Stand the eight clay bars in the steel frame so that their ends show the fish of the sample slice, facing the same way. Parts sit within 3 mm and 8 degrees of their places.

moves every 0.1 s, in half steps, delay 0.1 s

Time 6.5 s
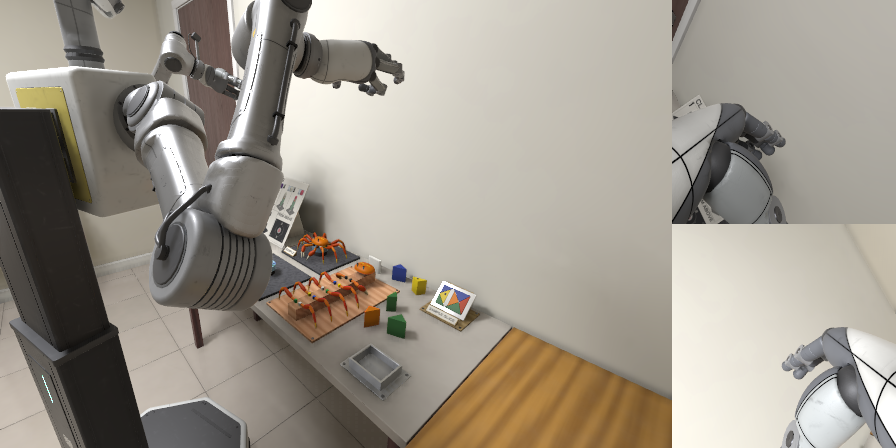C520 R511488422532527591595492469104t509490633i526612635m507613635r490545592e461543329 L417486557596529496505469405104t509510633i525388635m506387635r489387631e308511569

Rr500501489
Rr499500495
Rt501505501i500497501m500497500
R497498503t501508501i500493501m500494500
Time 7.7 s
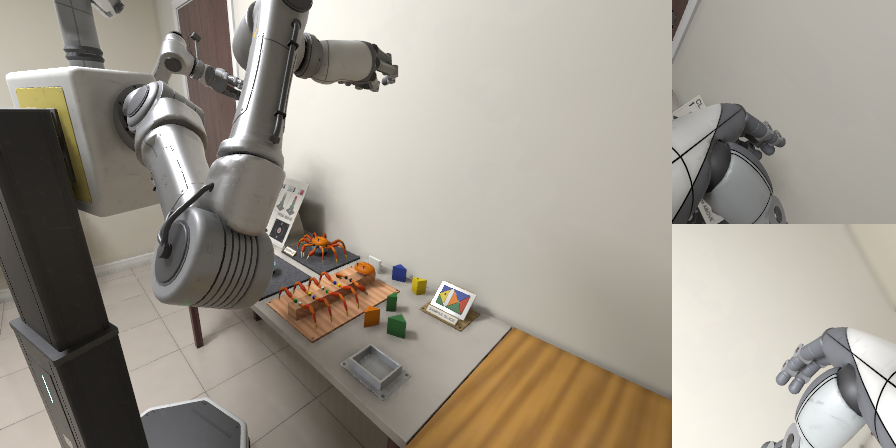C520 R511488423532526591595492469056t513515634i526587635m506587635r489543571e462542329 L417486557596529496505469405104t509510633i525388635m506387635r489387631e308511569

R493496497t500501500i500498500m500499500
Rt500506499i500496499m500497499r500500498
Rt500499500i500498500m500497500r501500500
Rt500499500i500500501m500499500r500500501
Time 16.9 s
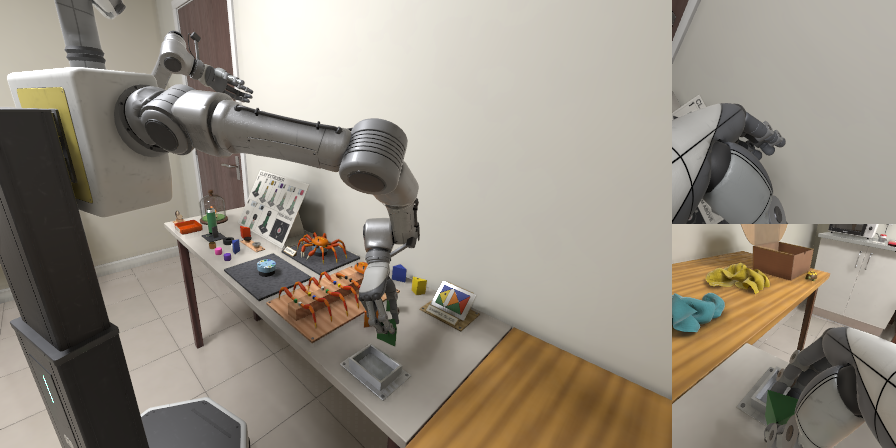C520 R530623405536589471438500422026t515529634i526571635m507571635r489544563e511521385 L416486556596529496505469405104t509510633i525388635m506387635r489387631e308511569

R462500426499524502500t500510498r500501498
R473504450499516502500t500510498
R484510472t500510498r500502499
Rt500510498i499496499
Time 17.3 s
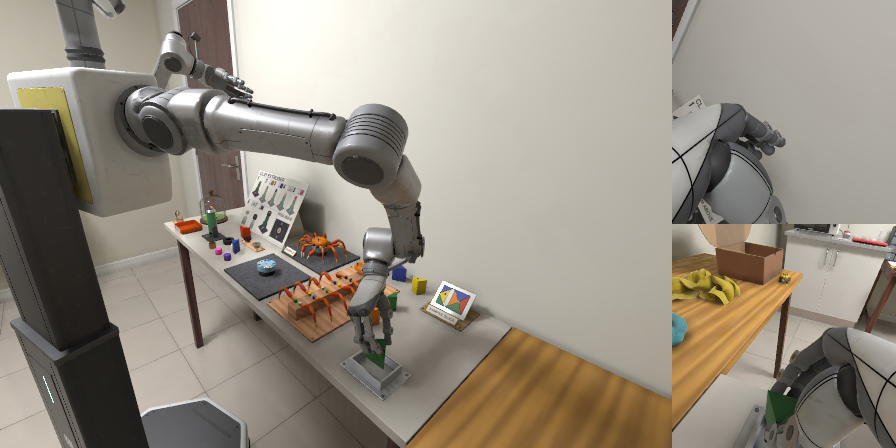C520 R522624389530589465426499433026t515529634i526571635m507571635r489545561e509517376 L416486556596529496505469405104t509510633i525388635m506387635r489387631e308511569

R497502497500502500500t501511498
Rt501511497
Rt500510497
R496498499t500510497
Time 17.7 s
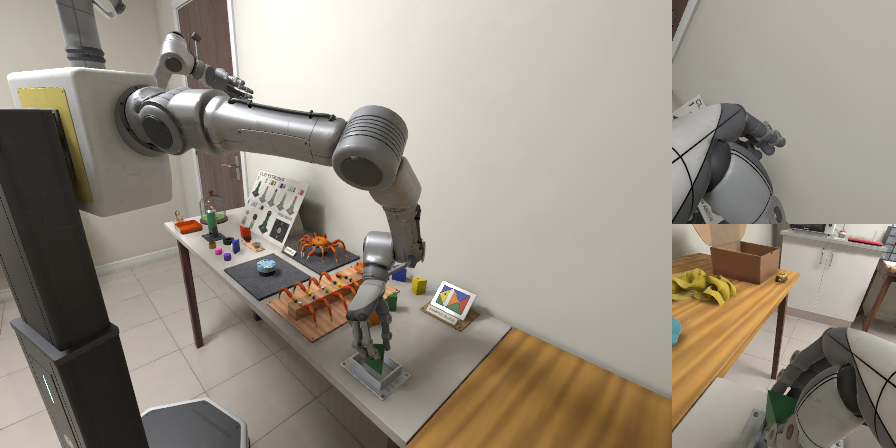C520 R522625388529589465425498434026t515529634i526571635m507571635r489547560e509517376 L417486557596529496505469405104t509510633i525388635m506387635r489387631e308511569

R496506499t500510498
R493514499t500510498
R494518498t500510498
R495520496t500510498
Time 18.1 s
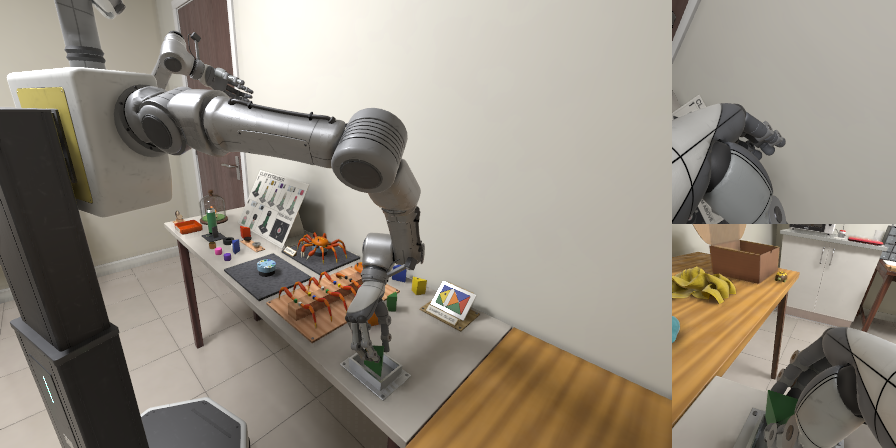C520 R521627388529589465425498434026t515529634i526572635m507571635r489547560e509519377 L417486557596529496505469405104t509510633i525388635m506387635r489387631e308511569

R495524496t500510498
R495524496t500510498
R495516496t500510497m500495499
R496508499t500511497
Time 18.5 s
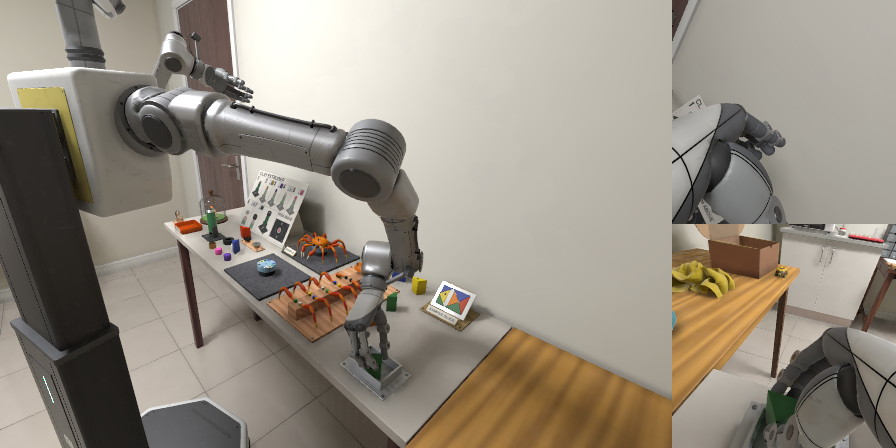C520 R521632387529589465425498434026t515529634i526571635m507571635r489547560e508522377 L417486557596529496505469405104t509510633i525388635m506387635r489387631e308511569

R497502497t500511497
Rt500511497
Rt500511497
Rt500511497
Rt500508498i500497499m499497499
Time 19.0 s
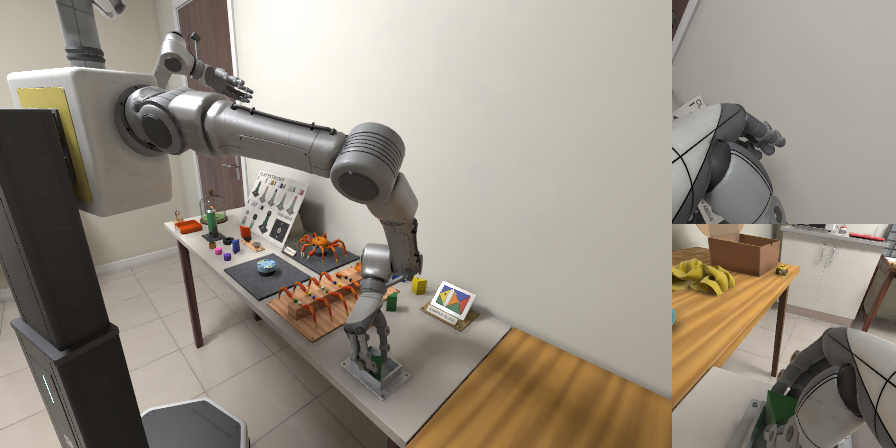C520 R521633387529589465425498434026t515529634i525571635m507571635r489547560e508523378 L416486557596529496505469405104t509510633i525388635m506387635r489387631e308511569

Rt500503500i500499500m500499500
R496498499t500499500i500501500m500501500
hold
Ri500501500m500501500
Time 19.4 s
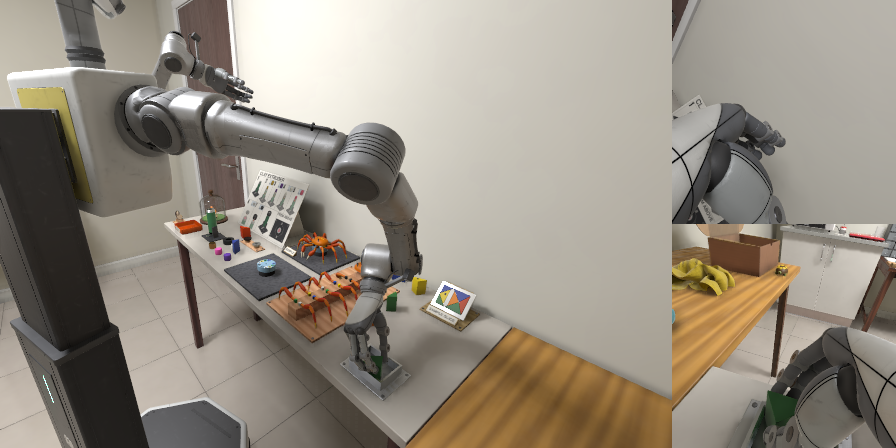C520 R521633387529589465425498434029t515527634i526572635m507572635r489547560e508523377 L417486557596529496505469405104t509510633i525388635m506387635r489387631e308511569

Rt500500499i500502500m500502500
Rt500498500i500504500m500503500
Rt500497500i500503500m500503500
hold
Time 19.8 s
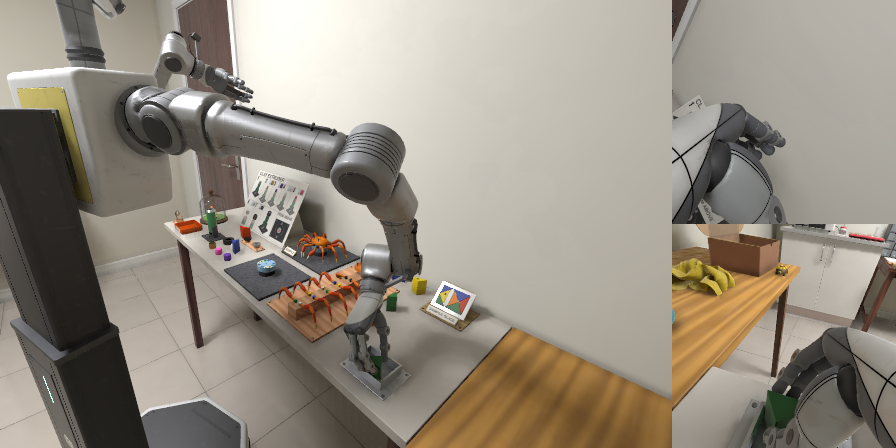C520 R521633387529589465425498434033t514525634i526575635m507574635r489547560e508523377 L417486557596529496505469405104t509510633i525388635m506387635r489387631e308511569

Rt500499500
Rt500501500i500501500m500502500r500499503
Rr500497506
Ri500501500r500497507
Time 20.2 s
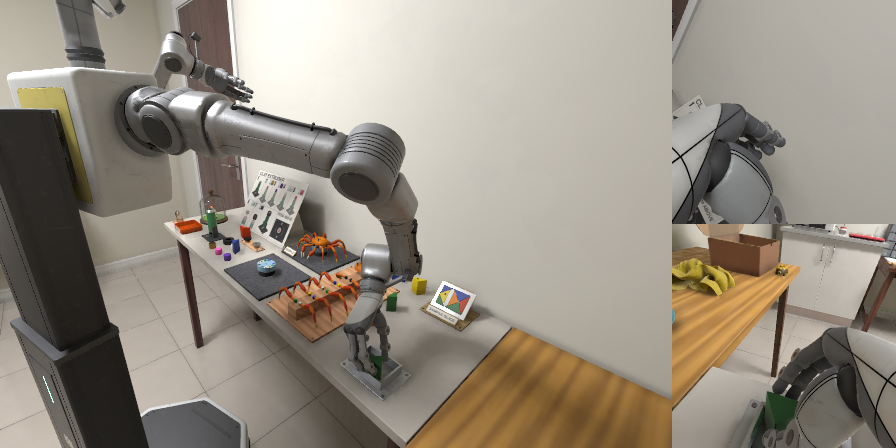C520 R521633387529589465425498434035t514525634i526576635m507577635r489545563e508523378 L417486557596529496505469405104t509510633i525388635m506387635r489387631e308511569

Rr500498506
Rr500500504
hold
R498488499
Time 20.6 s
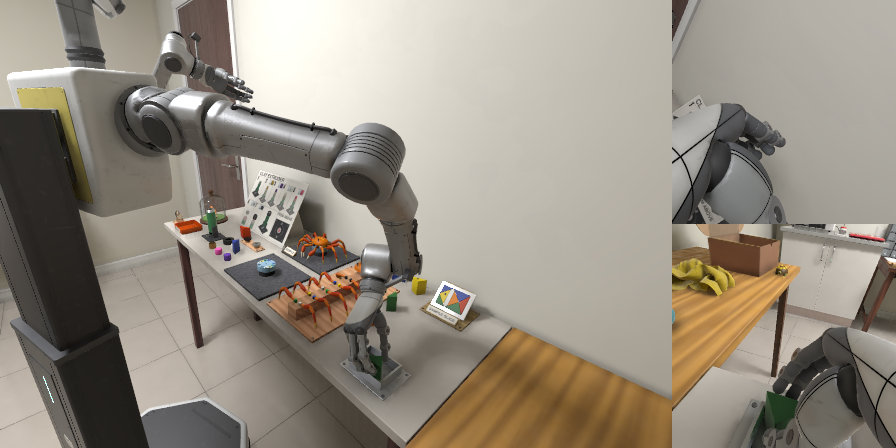C520 R521633387529589465425498434036t514525634i526576635m507577635r489544569e508523378 L417486557596529496505469405104t509510633i525388635m506387635r489387631e308511569

R497476500i500499500m500498500r500500502
R493456505t501504500i500496500m500495500
R488440511500502500500
R475446531502506501500i500496500m500496500
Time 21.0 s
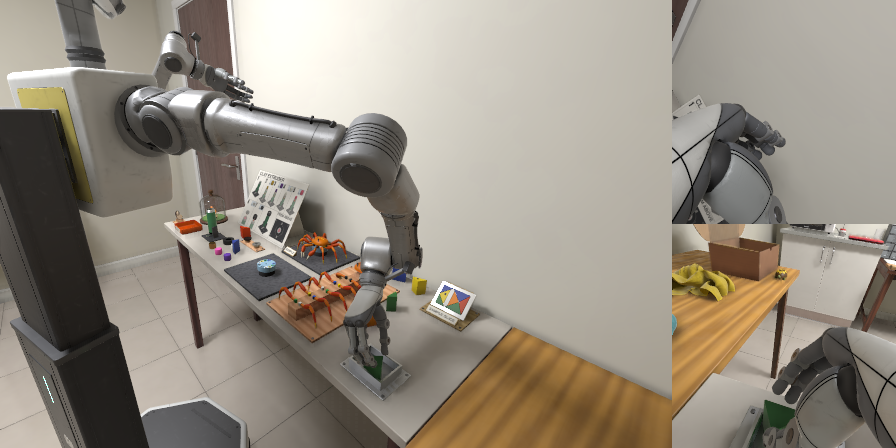C520 R520625388529589465425499434029t515528634i526573635m507573635r489544571e508517376 L417486557596529496505469405104t509510633i525388635m506387635r489387631e308511569

R457464553503510503500t500502500i500497500
R442484572505512504500t500499500i500501500
R435494584506514505500t500504499i500499499m500497499r500500499
R431498588506516505500t500501500i500499500m500499500r500499500
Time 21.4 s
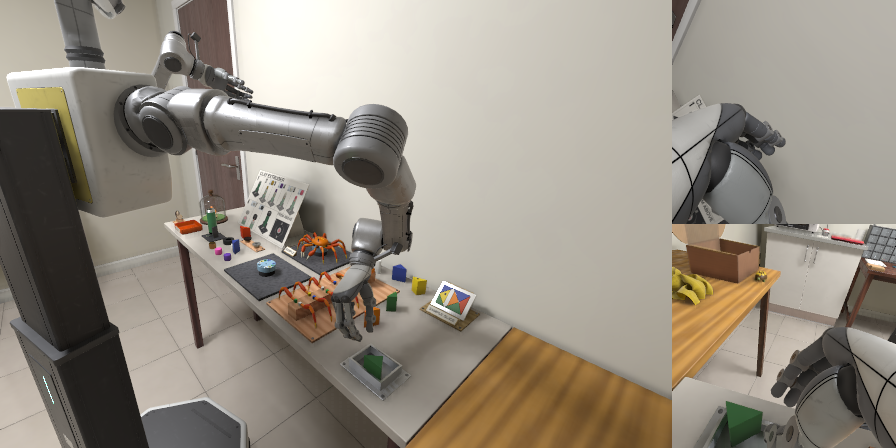C520 R509621402524591466420499440026t515529633i526572635m507570635r489544571e509518379 L417486557596529496505469405104t509510633i525388635m506387635r489387631e308511569

R431498588506516505500i500500501
R430498587506516505500t500503499i500498500m500498499r500500499
R428498589507516503500t500499501i500500501m500501500r500501500
R430498587507516503500i500499500m500501500
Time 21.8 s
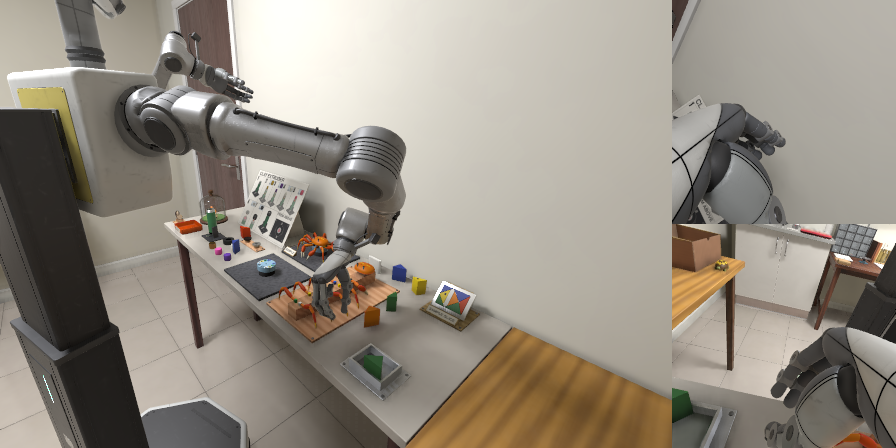C520 R495621421518593467414499450022t516531633i526570635m507569634r489544571e510527386 L417486557596529496505469405104t509510633i525388635m506387635r489387631e308511569

R430498587507514503500t500503500i500498500m500499500r500500499
R430498590507514503500t500500501i500500499m500501500r500499500e501540552
R431498588507516503500t500501500i500501500
R431498588507516503500t500499500r500500501
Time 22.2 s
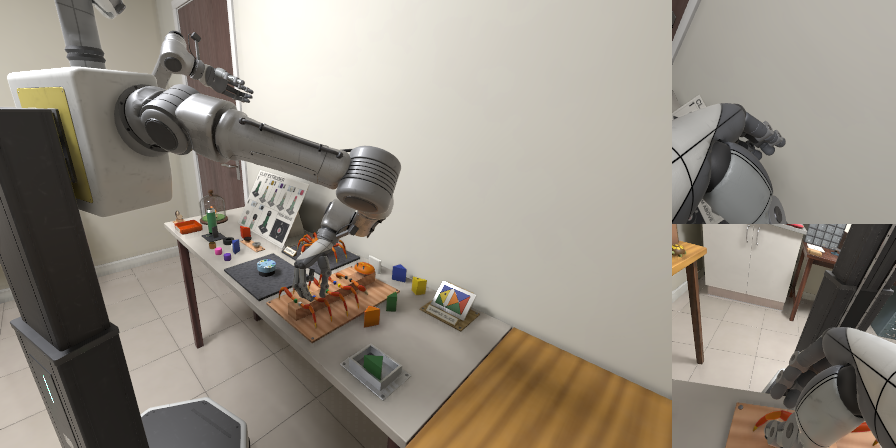C520 R483621437513594470409499458022t515531634i526570635m507570635r489543571e511534393 L417486557596529496505469405104t509510633i525388635m506387635r489387631e308511570

R430498587507516503500
R430498587507516503500
R430498587510516503500
R430498587509516502500
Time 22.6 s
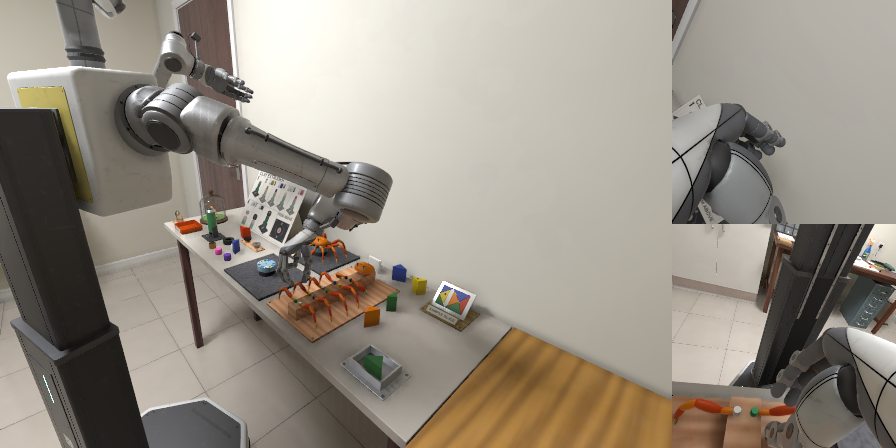C520 R466621458507596473405499469024t515531634i526571635m507571635r489543571e509544408 L416486557596529496505469405104t509510633i525388635m506387635r489387631e308511569

R430498587509516502500
R430498587509514502500
R430498587509514502500
R430498587509516502500
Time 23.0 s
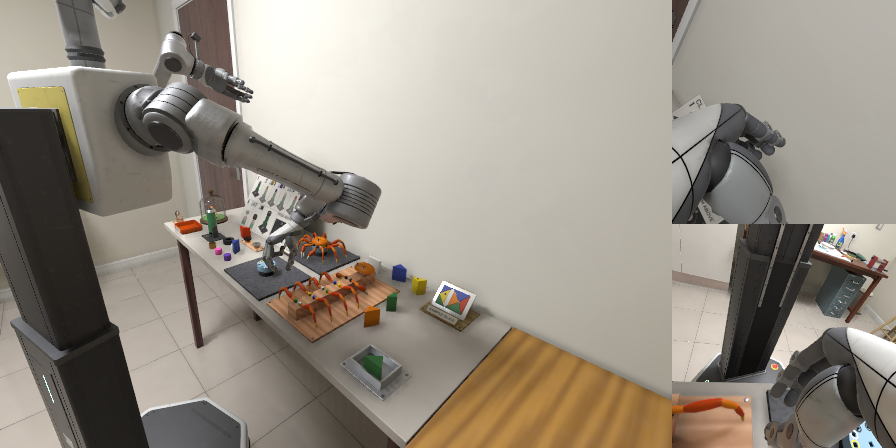C520 R452621477504597478402499480024t515531634i526571635m507571635r489543571e505552421 L416486557596529496505469405104t509510633i525388635m506387635r489387631e308511570

R430498587510516500500
R430498587510516500500
R431498586510516500500
R431498586510516500500
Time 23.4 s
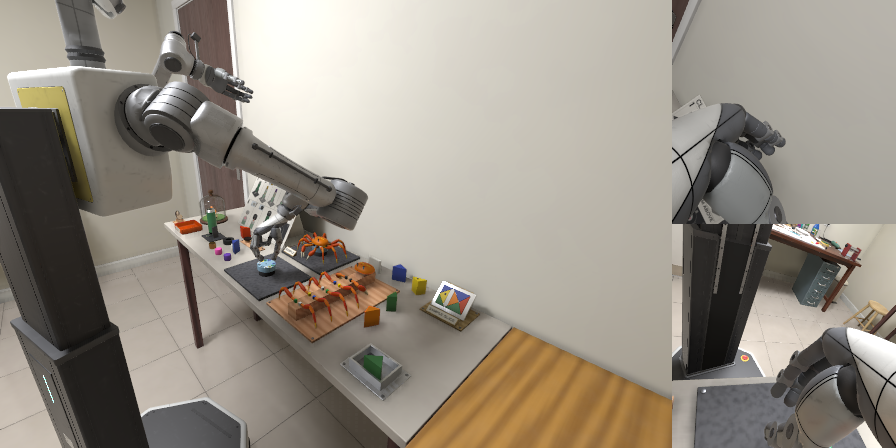C520 R439621493501598482401499490024t515531634i526571635m507571635r489543571e500557432 L416486557596529496505469405104t509510633i525388635m506387635r489387631e308511570

R430498587510516500500
R430498587510514500500
R432498587510514500500
R432498587510516500500
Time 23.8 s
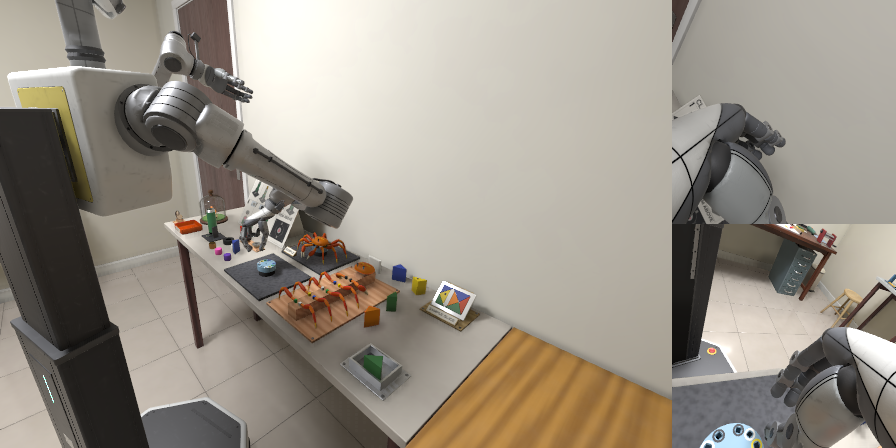C520 R425620512499599487400499500024t515531634i526571635m507571635r489543571e492561447 L416486557596529496505469405104t509510633i525388635m506387635r489387631e308511569

R432498587510516500500
R431500586510516500500
R431500586510516498500
R431500586510516498500
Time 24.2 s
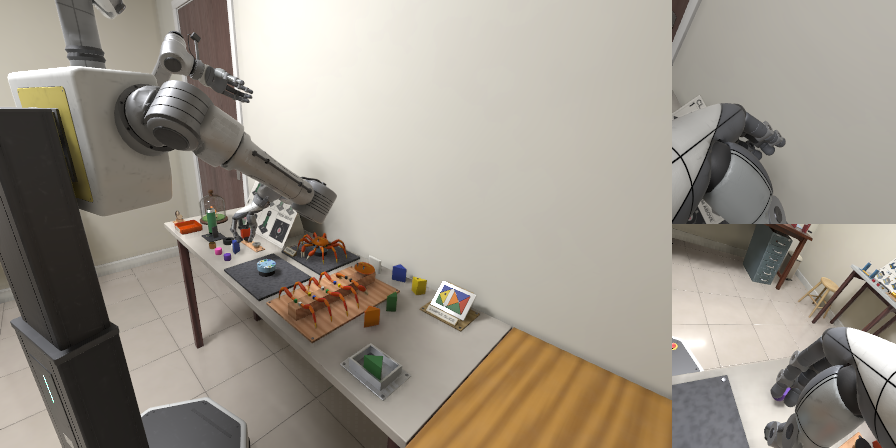C520 R410621530498600492401499512024t515531634i526571635m507571635r489543571e482563461 L416486557596529496505469405104t509510633i525388635m506387635r489387631e308511570

R434502585510514498500
R438514576510514498500
R448528564510512498500
R467530540
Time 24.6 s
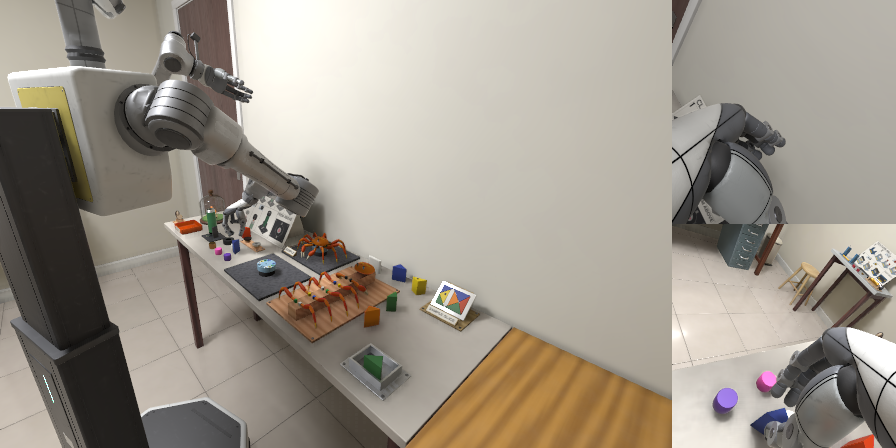C520 R397622547499600497402500521024t515531634i526571635m507571635r489543571e469563474 L416486557596529496505469405104t509510633i525388635m506387635r489387631e308511569

R485524519506504499500
R496512505
R501504498
hold
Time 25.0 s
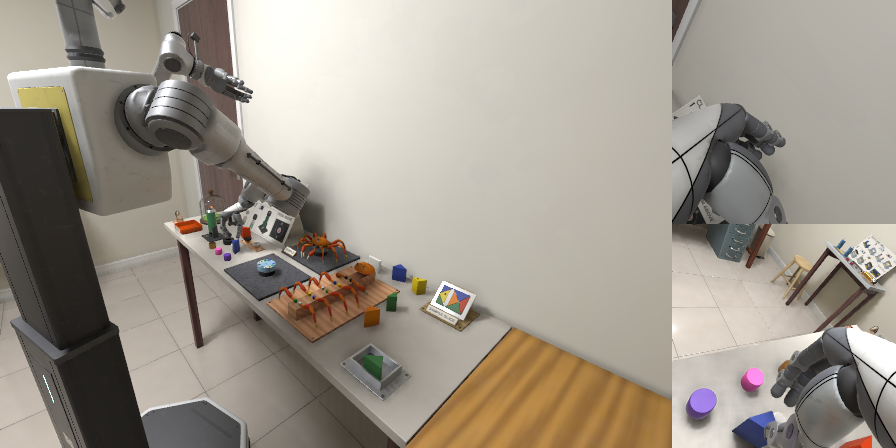C520 R393627552500600500403500524024t515531634i526571635m507571635r489543571e462565478 L416486557596529496505469405104t509510633i525388635m506387635r489387631e308511570

R503500497500500500500
hold
hold
R500496497
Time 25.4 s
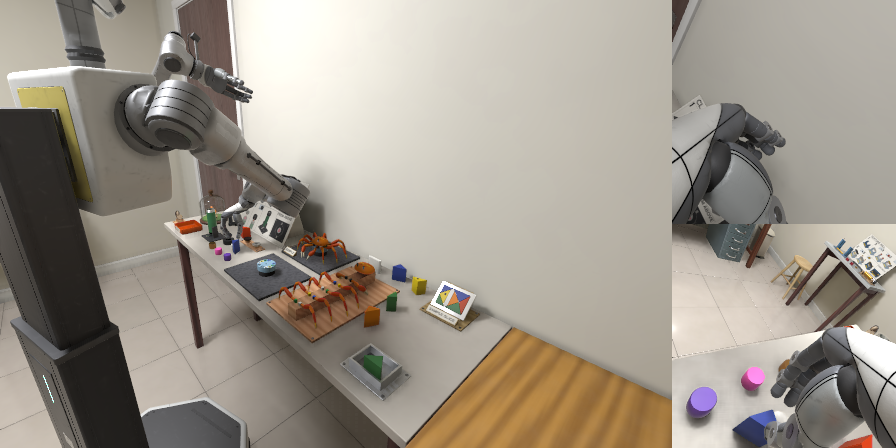C520 R393627552500600500403500524024t515531634i526571635m507571635r489543571e462565478 L416486557596529496505469405104t509510633i525388635m506387635r489387631e308511569

hold
R503500497
R503504497
R504510495
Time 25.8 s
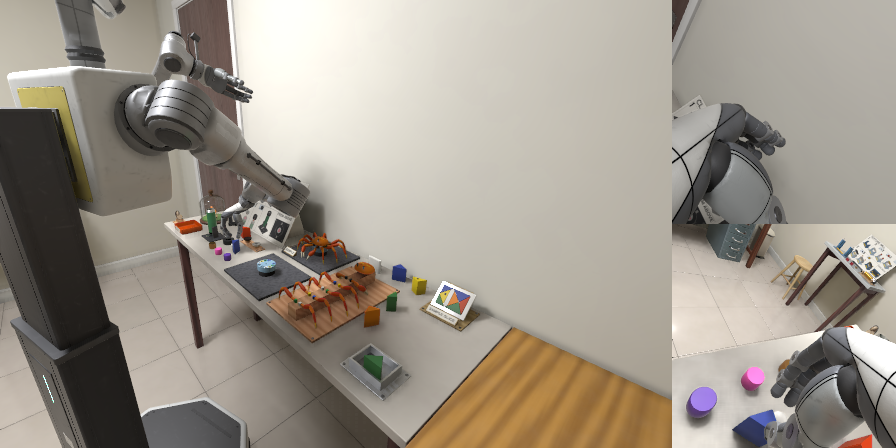C520 R394627552500600500403500524024t515531634i526571635m507571635r489543571e462565477 L416486557596529496505469405104t509510633i525388635m506387635r489387631e308511569

R504516495500502500500
R505520497
R503522497
R500518497t500503500i500496500m500497500
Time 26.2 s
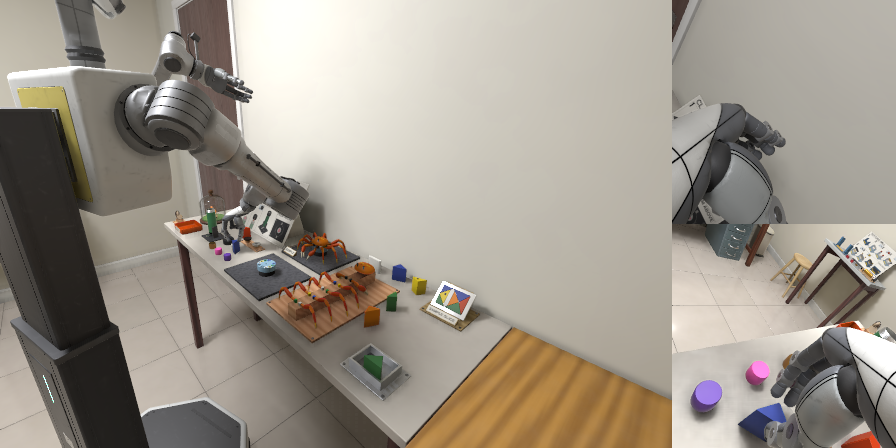C520 R394631552500600499403500525024t515531634i526571635m507571635r489543571e461566477 L416486557596529496505469405104t509510633i525388635m506387635r489387631e308511569

R500514497t501504500i500495500m500496500
Ri500495500
Rt501503501i500494500m500496501
Rt500503501m500496501
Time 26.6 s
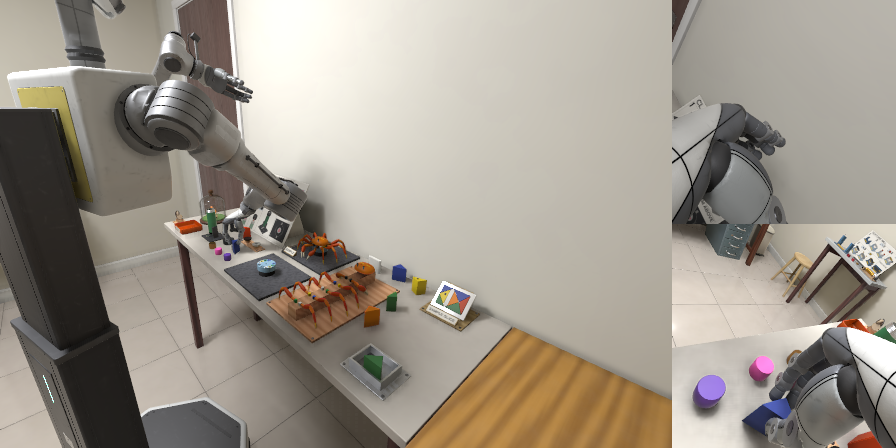C520 R394634552500600500403500525015t516535634i526565636m507567635r489543571e460567476 L416486557596529496505469405104t509510633i525388635m506387635r489387631e308511569

Rt501504500m500495500
Rt500504498i499498499m500499499
Rt501508497i499496498m499498498r500500498
Rt501510497i499495498m499497498r500500497
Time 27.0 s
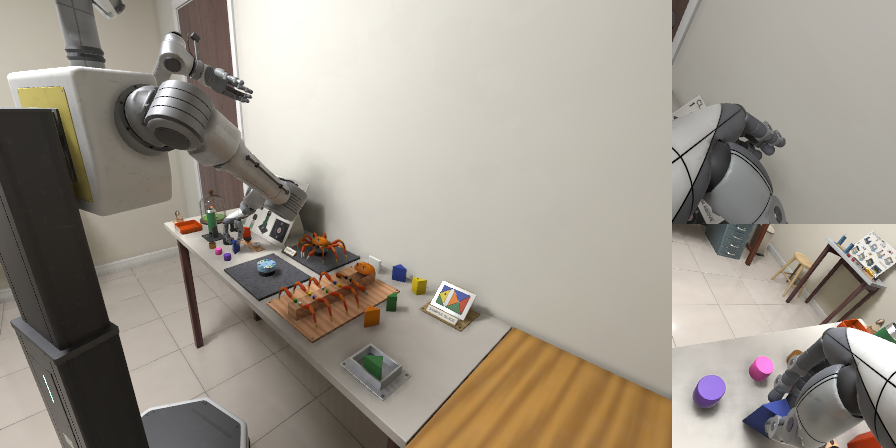C520 R394634552500600500403500525012t516536634i526564636m507565636r489543571e460567476 L416486557596529496505469405104t509510633i525388635m506387635r489387631e308511569

R504500495t501509497r500500497
Rt501509497i499494498r500500497
Rt500509497r500500497
Rt500509497m500496498r500500497
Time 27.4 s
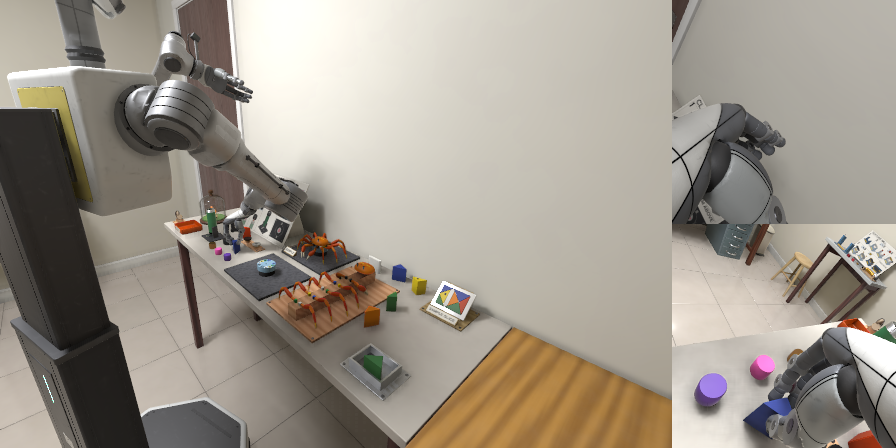C520 R395634552500600500403500525010t516537634i526563635m506564635r489544567e460568476 L416486557596529496505469405104t509510633i525388635m506387635r489387631e308511569

Rt500509497r500501497
R500496497t500510497i498493498r500501497
R501490496t500510497m500497499r500501497
R501482496t500510497r500501497
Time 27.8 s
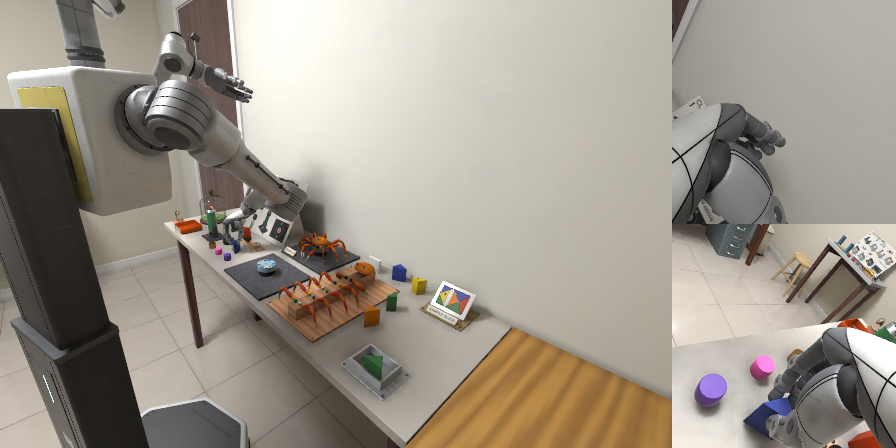C520 R395634552500600500403500525010t516537634i526563635m506564634r489545563e460568476 L416486557596529496505469405104t509510633i525388635m506387635r489387631e308511569

R501464496t500510497
R501442496t500510498r500501498
R509426489500502500500t500510498r500501499e531478500
R518420478500506500500t500510497
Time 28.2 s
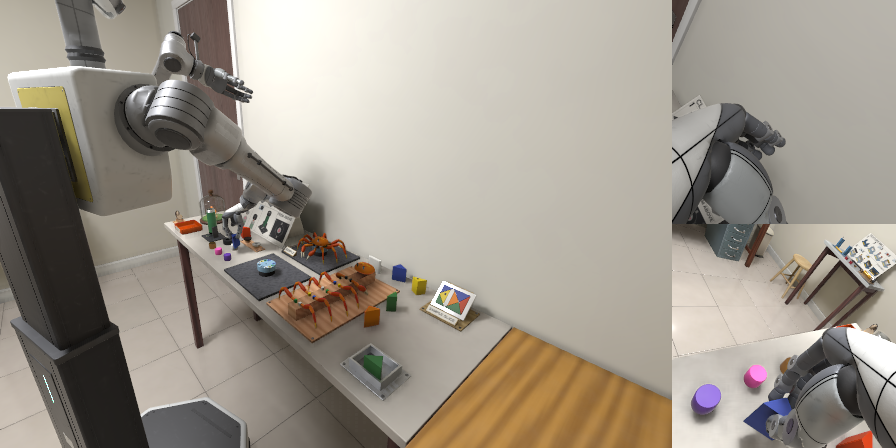C520 R395625551500600500403500525010t516537634i526563636m506564635r489546560e463565477 L416486557596529496505469405104t509510633i525388635m506387635r489387631e308511569

R534422458500510500500t499510497
R546428442500514500500t499510497
R558446428499518502500t499510497
R563468422499518502500t499510497
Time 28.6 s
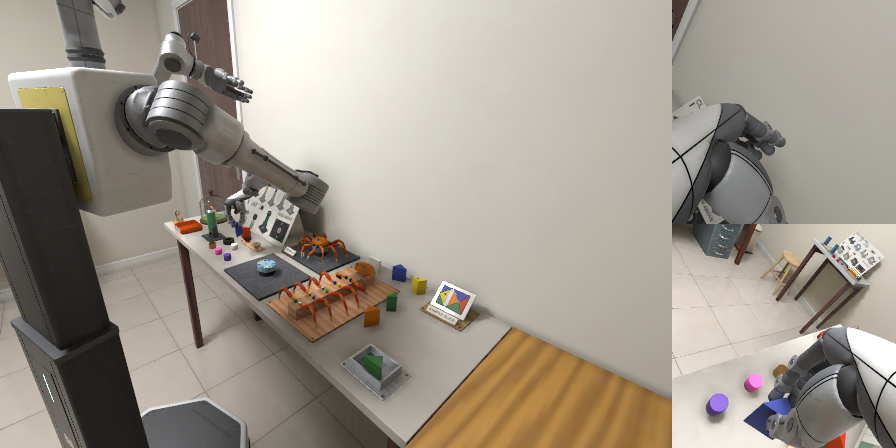C520 R402610543500600501406500533010t516537634i526563636m506564635r489546560e476560471 L416486557596529496505469405104t509510633i525388635m506387635r489387631e308511570

R565486419499520502500t499510497
R566496422499520502500t499510497
R567500420499520502500t499510497
R564500421499520502500t499510497
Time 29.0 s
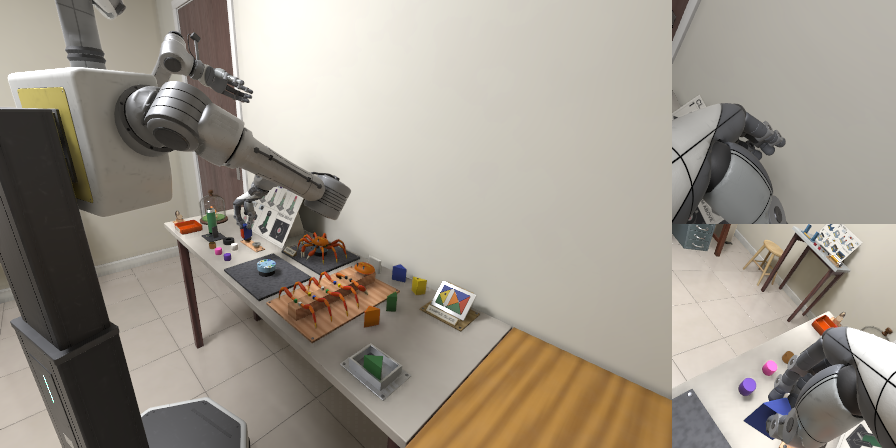C520 R416607527499600501411499546010t516537634i526563636m506564635r489546560e491558454 L416486557596529496505469405104t509510633i525388635m506387635r489387631e308511569

R564500421497520500500t499510497
R563500422497518500500t498510497
R563500422500518500500t498510497
R564500421500520500500t498510497
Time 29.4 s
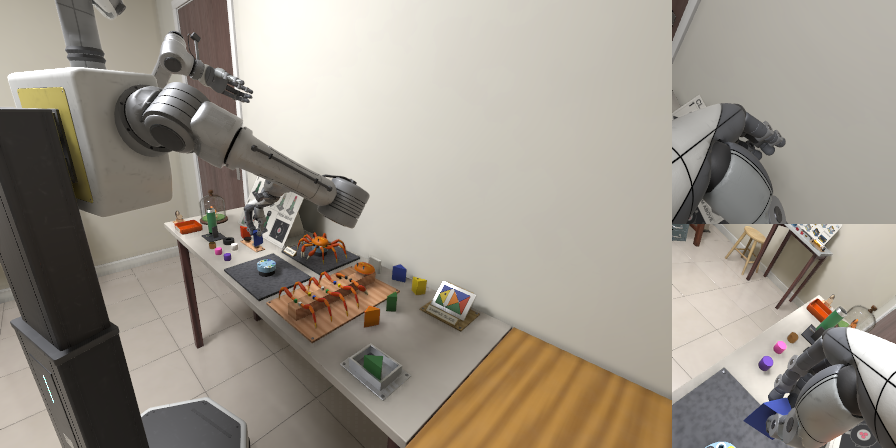C520 R429607511499600501419498558010t516537634i526563636m506564635r489546560e501556433 L416486557596529496505469405104t509510633i525388635m506387635r489387631e308511569

R563500422500520500500t498510497
R563500422499520502500t498510497
R563500422497520500500t498510497
R563500422497520500500t498510496
